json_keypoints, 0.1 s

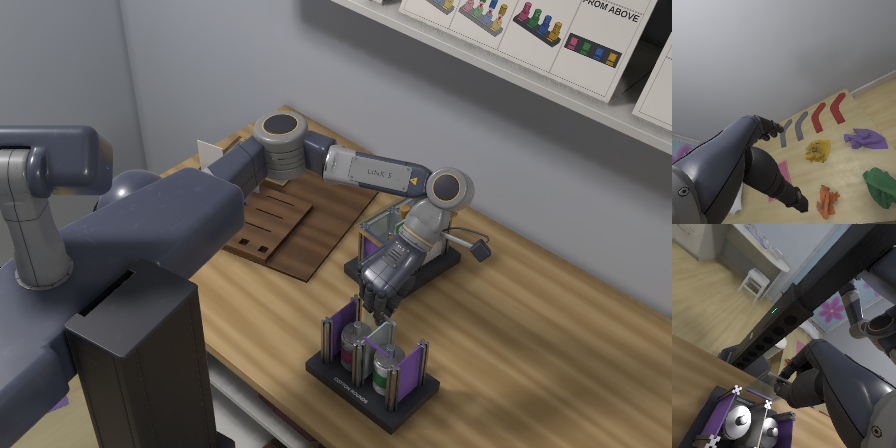R -232 -401 239, 10 10 -99, 28 95 12, 0, tips 15 39 124, 16 52 126, 7 45 63, -10 43 57, -21 40 53. L 544 -43 337, 0 0 -100, -100 0 0, 96, tips 15 12 123, 21 -106 124, 4 -106 125, -13 -107 122, -28 -104 102. Base. Camera -668 465 1292, 39 -64 -66, -85 -53 1
{"right": {"points": [-244.5, -412.5, 358.3, -235.3, -410.2, 238.2, -229.7, -391.2, 240.7], "thumb": [15.4, 39.4, 124.1], "index": [16.5, 52.4, 125.6], "middle": [6.6, 44.6, 62.9], "ring": [-9.8, 43.2, 56.5], "little": [-20.8, 39.9, 52.6]}, "left": {"points": [544.5, -43.0, 457.5, 486.2, -42.7, 337.6, 602.2, -42.7, 337.3], "thumb": [15.1, 12.0, 123.1], "index": [21.1, -105.7, 124.2], "middle": [4.0, -106.2, 125.3], "ring": [-12.5, -106.9, 121.5], "little": [-28.1, -104.4, 102.2]}, "base": [0.0, 0.0, 0.000]}

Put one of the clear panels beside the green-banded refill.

{"right": {"points": [-248.6, -411.4, 353.0, -239.4, -409.3, 233.0, -233.7, -390.2, 235.4], "thumb": [17.7, 49.5, 121.2], "index": [18.1, 42.4, 121.8], "middle": [6.6, 44.7, 62.9], "ring": [-10.0, 42.6, 56.0], "little": [-20.7, 40.7, 52.7]}, "left": {"points": [544.5, -43.0, 457.5, 486.2, -42.7, 337.6, 602.2, -42.8, 337.3]}}
